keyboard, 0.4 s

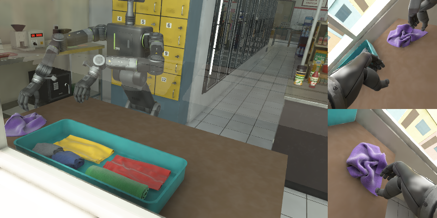R -681 607 1347, -2 100 -6, -45 -6 -89, 39, tips 15 20 125, 21 74 126, 4 74 125, -12 75 122, -28 77 109. L -396 529 1342, -3 100 -2, 57 4 82, 40, tips 15 -20 124, 21 -74 125, 4 -75 125, -13 -75 121, -27 -77 109. Base. Camera 1463, 3 38 92, 100 -9 0

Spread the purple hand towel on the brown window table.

R> a6 f6 e1 L> d2 f1 w3
